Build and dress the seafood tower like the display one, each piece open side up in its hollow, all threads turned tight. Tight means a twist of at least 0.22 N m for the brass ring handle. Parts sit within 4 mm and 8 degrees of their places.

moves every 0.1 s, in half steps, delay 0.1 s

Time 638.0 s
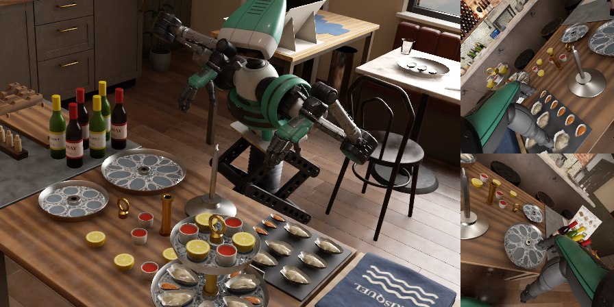C528 R492705722500600499418500443096t515488623i521606624m504606625r487607622l472604602e453660798 L559701632499600500583501556096t515512623i521394624m504394625r487393622l472396602e627711681

hold
R500494500 L502494500
R502484502e500492500 L502484502e491498492
R504470503500500502500e504480501 L502470502500500502500e490490490
R504458503e507468503 L502456502e489476492
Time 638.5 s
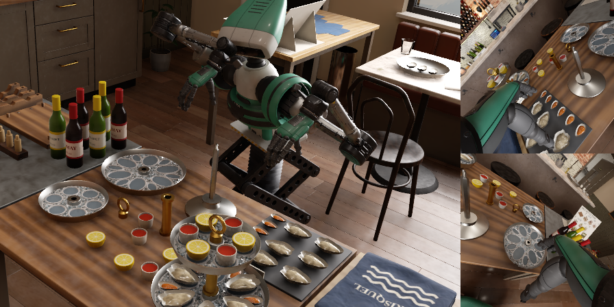C528 R492701722499600499418499443096t515488623i521606624m504606625r487607622l472604602e453658799 L559697632498600499583502556096t515512623i521394624m504394625r487393622l472396602e626710679

R504452503e507464507 L504452503e491466492
R502444500e510456510 L500444502e491458492
R500452500e508458510 L500454500e497458495
R498458500e508462510 L498458500e500460500
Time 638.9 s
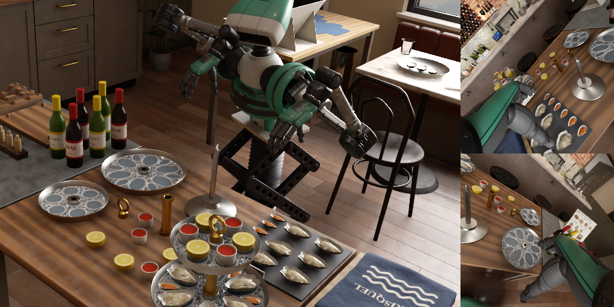C528 R493690723499600499418499443096t515488623i521606624m504606625r487607622l472604602e456649800 L559686632498600499583502556096t515512623i521394624m504394625r487393622l472396602e624701678

R498462500e506464509 L500460500e500462500
R500460500e507462507 L500460500e498462500
R500458500e509460508 L500458500e500460500
R500462500e507462507 L500462500e500462500
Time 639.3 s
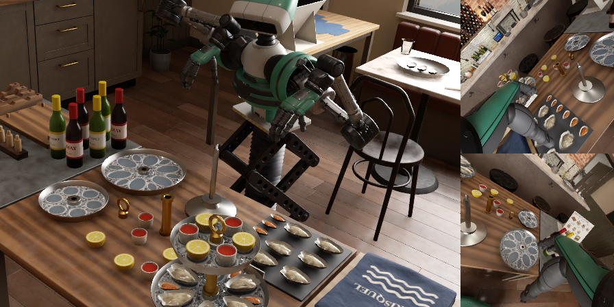C528 R493681723499600499418499443096t515488623i521606624m504606625r487607622l472604602e457641802 L559677632498600499583502556096t515512623i521394624m504394625r487393622l472396602e624693677

R500464500e507464507 L498464500e500464500
R500464500e507464507 L498464500e500464500
R498466500e505468507 L498464500e498466500
R498466500e503468505 L500466500e498466500
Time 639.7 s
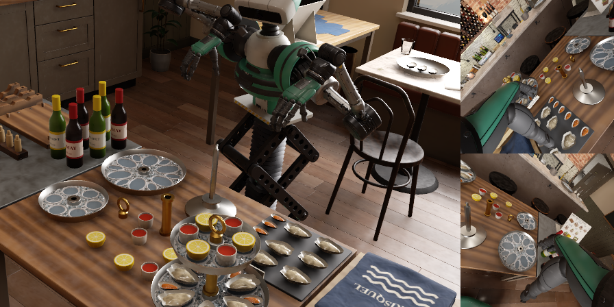C528 R492674723499600499418499443096t515488623i521606624m504606625r487607622l472604602e459633803 L559669632498600499583502556096t515512623i521394624m504394625r487393622l472396602e624685677

R500464500e505464505 L500464500e498464500
R500464500e505464505 L500464500e496466499
R500466500e503468505 L498466500e494468499
R498474500500500498500e501470504 L498474500500500498500e492474500
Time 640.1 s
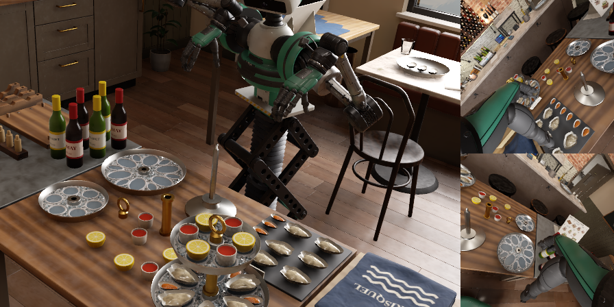C528 R492666723499600499418499443096t515488623i521606624m504606625r487607622l472604602e460626804 L559662632499600499583502556096t515512623i521394624m504394625r487393622l472396602e623678677

R498486500 L498486500e490488500
Le490500498
R500502500
L498498500
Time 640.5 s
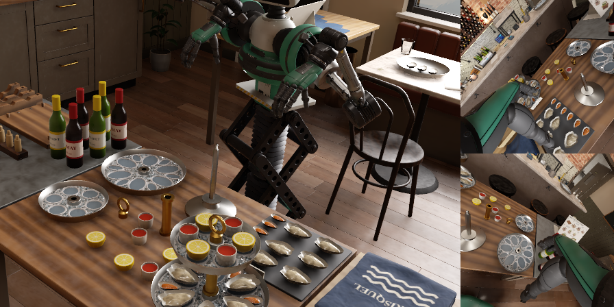C528 R492665722500600500418500443096t515488623i521606624m504606625r487607622l472604602e460623804 L559660632500600500583501556096t515512623i521394624m504394625r487393622l472396602e621677677

hold
hold
B502502504
B507510515
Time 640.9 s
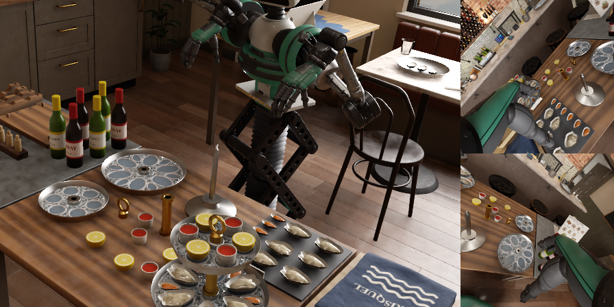C528 R492664722500600499418500443096t515488623i521606624m504606625r487607622l472604602e460623804 L559660632499600500582501557096t515512623i521394624m504394625r487393622l472396602e622676677

B514522532
B522534548
B527542560
B529546565
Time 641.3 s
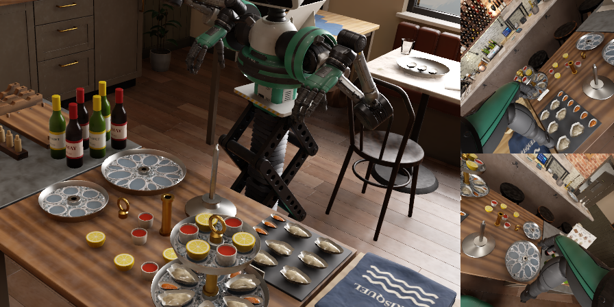C528 R501664699500600499426499433096t515488623i521606624m504606625r487607622l472604602e459623776 L579660618500600499574501567096t515512623i521394624m504394625r487393622l472396602e636676671

B527545564
B524540557
B519531546
B513519530
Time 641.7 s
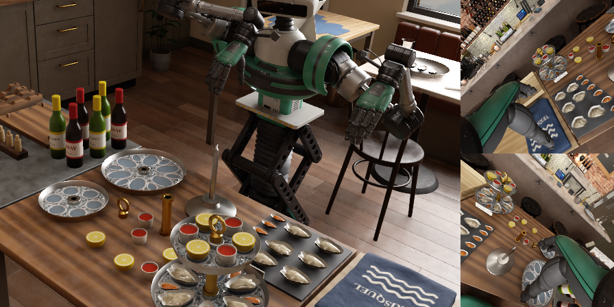C528 R519665669500600500438500421096t515488623i521606624m504606625r487607622l472604602e464623739 L610661602499600500562501579096t515512623i521394624m504394625r487393622l472396602e656676665

hold
hold
hold
hold
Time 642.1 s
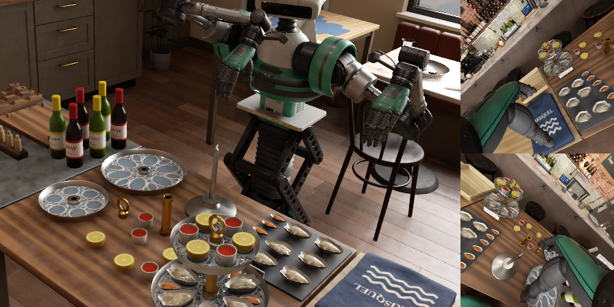C528 R520664668500600499440500420096t515488623i521606624m504606625r487607622l472604602e464623735 L612659603500600499560501580096t515512623i521394624m504394625r487393622l472396602e658676665

hold
hold
hold
hold
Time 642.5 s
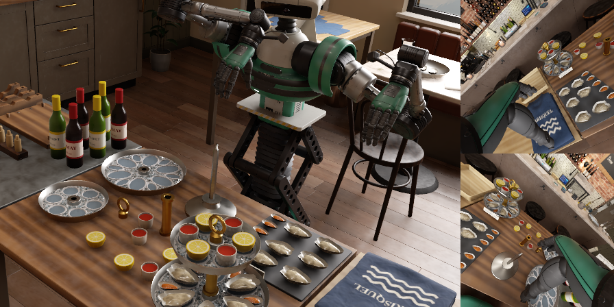C528 R521664667500600500440500420096t515488623i521606624m504606625r487607622l472604602e464623735 L613660602499600500560501580096t515512623i521394624m504394625r487393622l472396602e658676665

hold
hold
hold
Lr500502501
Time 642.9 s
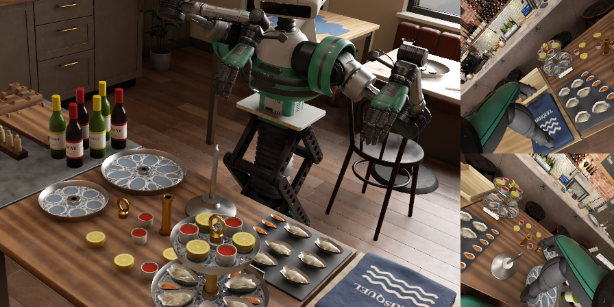C528 R521664667500600499440500420096t515488623i521606624m504606625r487607622l472604602e464623735 L613660603500600499560501580096t515512623i521394624m504394625r487393622l472396602e658676665

Li501500500m501500500r500525500l501510505
Li502500500m502500500r501555484l504540505
Li502500500r502558458l507562483
Lr502536448l506550456
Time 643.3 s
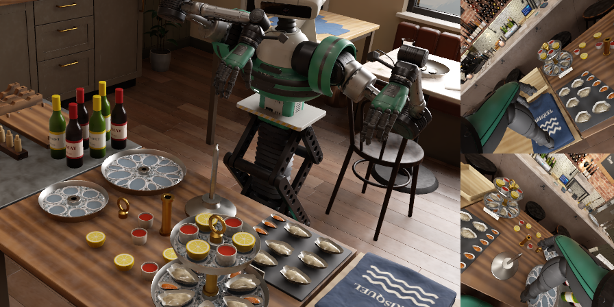C528 R521664667500600499440500420096t515488623i521606624m504606625r487607622l472604602e464623735 L613660602500600500560501580096t515512623i523395624m506394625r488449603l476439605e658676665

Lr501511463l503522457
Lr501501485l500501475
L500500500r501500496l500500494
Ll500500498
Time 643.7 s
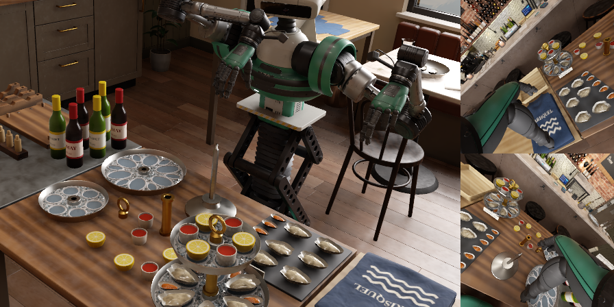C528 R521664667500600499440500420096t515488623i521606624m504606625r487607622l472604602e464623735 L613660602500600499560501580096t515512623i523394624m506394625r490460567l479461562e658676665

Rr500498500 Lr500500499l500500498
Ri501500500m501500500r500475500l501490505 Ll501500498
Ri502500500m502500500r501445484l504460505 Ll500500499
Ri502500500r502442458l507438483
Rr502464448l506450456
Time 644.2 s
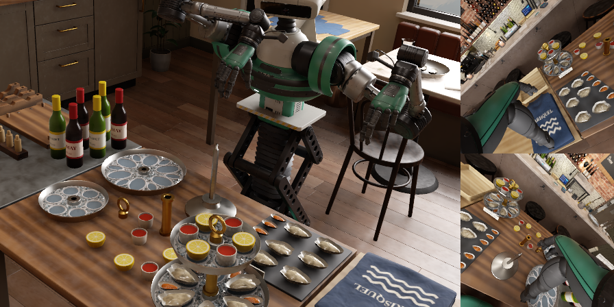C528 R521664667500600499440500420096t515488623i523605624m505606625r488562613l475575609e464623735 L613660602500600499560501580096t515512623i523394624m506394625r490460566l479461560e658676665

Rr501489463l503478457
Rr501499485l500499478
Rr501500496l500500494
R496502501t500503501i500494501m500497500r500500499l500500496 L497502504500502500500t500497501i500506501m500503500
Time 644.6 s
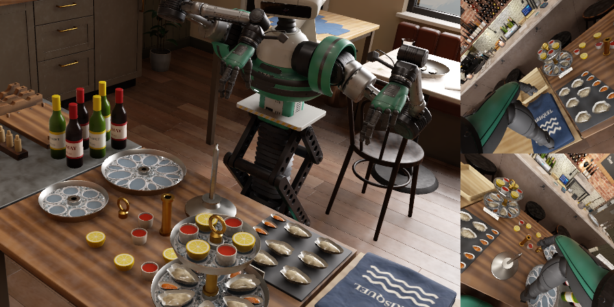C528 R521664667500600499440500420096t515488623i523606624m506606625r490540567l478539564e464623735 L613660602500600499560501580096t515512623i523394624m506394625r490460566l478461560e658676665

R481514503502502498500t500509501i500488501m500491500 L485510513500514498500t500491501i500512501m500509500
R460528505505506497500t500512501i501486501m500488500 L469522525500526498500t500488501i501514501m500512500
R438542506507508495500t500512500i501488500m500488500 L452536538499540496500t500488500i501512500m500512500
R423554510507510493500t500511500i500489500m500488500 L440544548499550494500t500489500i500511500m500512500
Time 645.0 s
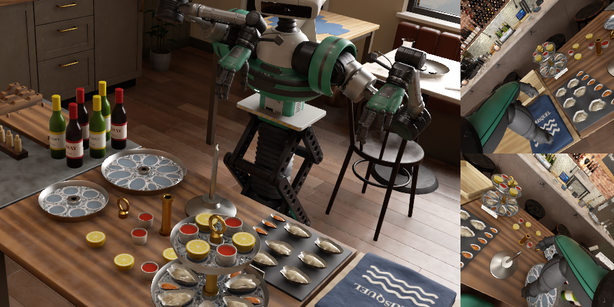C528 R516668668502600502438502422080t515498624i524592626m506596625r490540566l478539560e460627738 L609664606501600499570500571080t515502624i524408626m506404625r490460566l478461560e657680666

R415560510507510493500t500512500i500489500m500488500 L435548553499554494500t500488500i500511500m500512500
R413560510509512494500t500514500i500489500m500488500 L435550555499556496500t500486500i500511500m500512500
R415560510510512492500t500512500i500488500m501488500 L435550555499558496500t500488500i500512500m500512500
R415560510508512491500t500510500i500488500m501488500 L435550555499558496500t500490500i500512500m500512500
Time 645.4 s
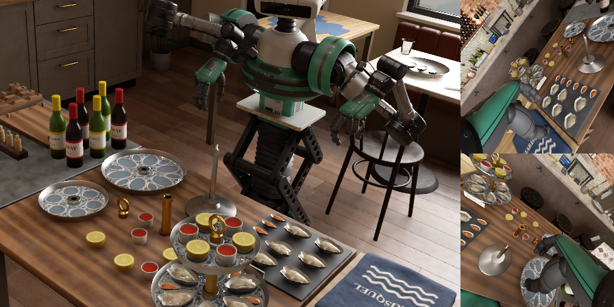C528 R495683670508599509431512428046t515516624i524575626m506579625r490540566l478539560e451636748 L593676618506600496594496533046t515484624i524425626m506422625r490460566l478461560e656685667

R415562510507512493500t500509500i500489500m500488500 L432548558497558495500t500491500i500511500m501512500e500504502
R413560510507512493500t500509500i500494500m500493500 L428546559497558495500t500491500i500506500m501507500
R413560510508510491500t500508500i500497500m500495500 L427542561497560495500t500492500i500503500m500505500
R413562510508510491500t500504500m500496500 L425540561497560495500t500496500m500504500
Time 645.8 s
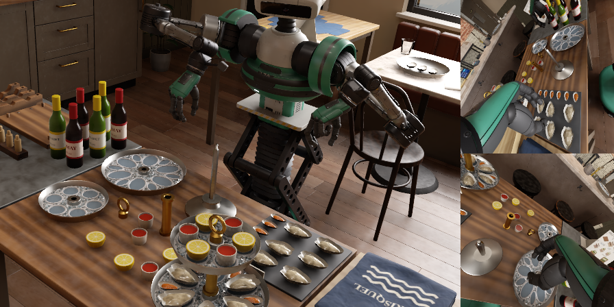C528 R479694672515598513427519434026t515525625i524565626m506568625r490540566l478539560e445644758 L580685629508599491600492496026t515475625i524435626m507432625r490460566l478461560e655684666

R413562510507512493500t500501500i500498500m500498500 L423538563497558495500t500499500i500502500m500502500
R417558510505512493500t500506499i499496499m500496499r500500498l501501498 L425536561497556495500t500494499i499504499m500504499r500500499l501499498
R431548509505510493500t500501500i500500499m500499500r501500500l501500499 L440530550499546496500t500499500i500500499m500501500r499500500l501500500
R446538506503508494500i500501500r500500501 L454524538498534498500i500499500r500500501e477476469
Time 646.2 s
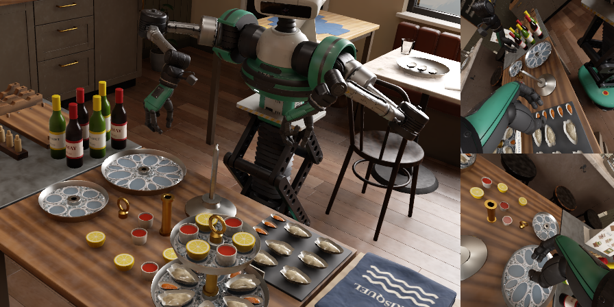C528 R461707675522596516423527442018t515530624i523562625m506564625r490540565l479539559e443650764 L565693642508599486588486455018t515470624i523438625m506437625r490460566l479461559e654669659

R454532505503506496500m500501500r500500501 L459520533498530500500m500499500r500500501e451538468
R448538506505506497500 L452522540496536499500e433560465
R431550507505510493500 L439530551494546497500e412564461
R417558509506512491500 L429536560495554495500e395564464
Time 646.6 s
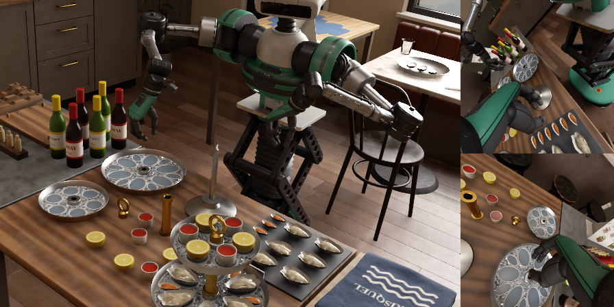C528 R450715676526595518422532447020t515529625i524564625m506564625r490540566l479539559e443654765 L555698650506598482574484435020t515471625i524436625m506436625r490460566l479461560e641680651

R410562511506512491500 L427540563493556493500
R411562509506510491500 L429540564493556495500
R413562510506512491500 L435542563493556495500e397530486
R415562510503512493500 L437542561493556495500e405510486
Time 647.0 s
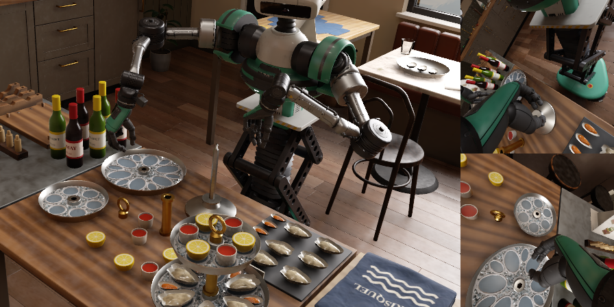C528 R431729678536591520421541455020t515529625i524564625m506564625r490540566l479539559e444659763 L539707664502597475540477411020t515471625i524436625m506436625r490460566l479461560e617690646

R417562510503512493500 L439544562491556494500e409498489
R420564511504510491500 L439546562491556496500e410494493
R431568511503510493500 L439546562491556496500e409490499
R455568512503508494500 L439546562490554498500e407498509
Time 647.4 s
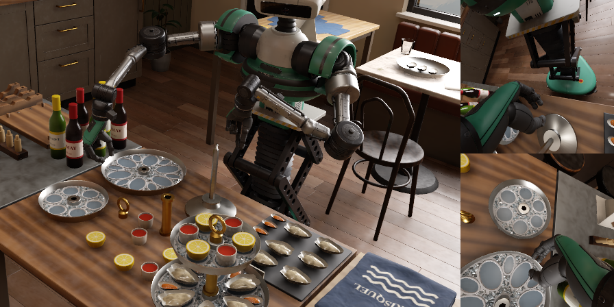C528 R413742681544588520421548463020t515529625i524564625m506564625r490540566l479539559e447667754 L526717676495595469499469405020t515471625i524436625m506436625r490460566l479461560e596689645

R490554510 L441546564492554500500
R511536508 L442548566491556502500
R509514504 L440546568489556502500
L440546568491556504500e416492535
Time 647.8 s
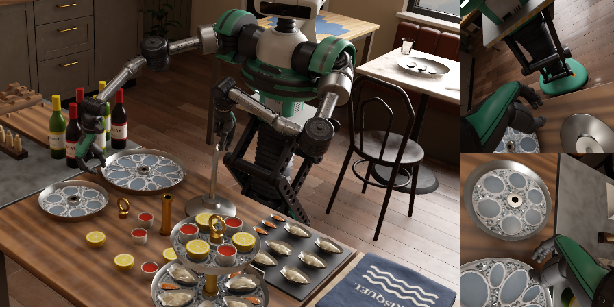C528 R411753683546587520420550466020t515529625i524564625m506564625r490540566l479539559e448671752 L511728692480592467457461418020t515471625i524436625m506436625r490460566l479461560e577690651

L440546568491556506500e421478532
L441548566493556507500e425484539
L439550564492556509500e431496550
L440550560494552509500
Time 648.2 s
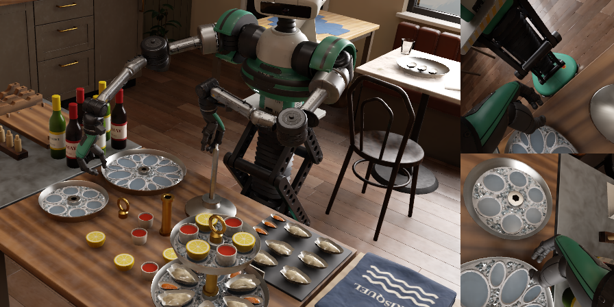C528 R411753683546587520420550466020t515529625i524564625m506564625r490540566l479539559e448671752 L498738705466590471432456441020t515471625i524436625m506436625r490460566l479461560e560687660

L443554552497546507500
L450554535497534506500e468518549
L465546514499518504500
L480534498
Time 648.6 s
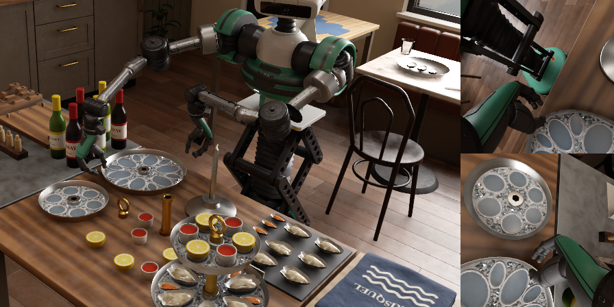C528 R411753683546587520420550466020t515529625i524564625m506564625r490540566l479539559e448671752 L486750714454587480420450466020t515471625i524436625m506436625r490460566l479461560e552690671

hold
hold
R502498500
L500500500
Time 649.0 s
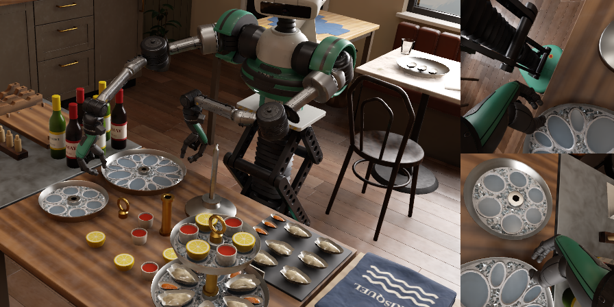C528 R411753683546587520420550466020t515529625i524564625m506564625r490540566l479539559e448671753 L485752714454587481420450466020t515471625i524436625m506436625r490460566l479461560e552690671

hold
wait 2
R504506501 L498506498
R506512501 L497516495
R510520502 L493524495
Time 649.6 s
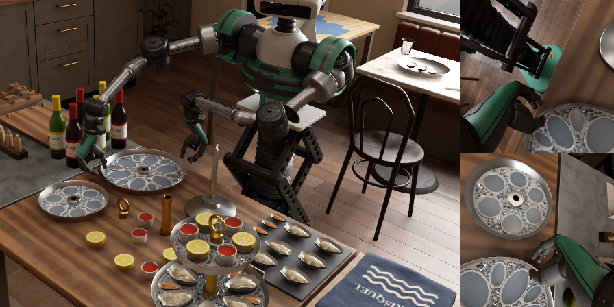C528 R412754683546587520420550466020t515529625i524564625m506564625r490540566l479539559e448672753 L484754713454587481420450466020t515471625i524436625m506436625r490460566l479461560e552691671

R511522504 L489526494e502514513
R513520505 L491520494e503518515
R509514504 L493514497e504516513
L496508499e502510509
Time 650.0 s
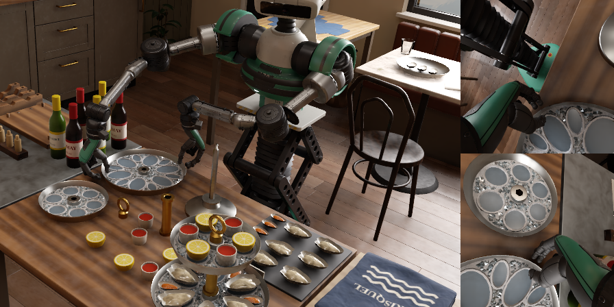C528 R414758683546587520420550466020t515529625i524564625m506564625r490540566l479539559e448673753 L482758712454587481420450466020t515471625i524436625m506436625r490460566l479461560e552694674

R502502502
hold
R500500500
hold
Rt500504500i500497500m500498500 Lt500496500i500503500m500502500
Rt500506500i500495500m500495500 Lt500494500i500505500m500504500
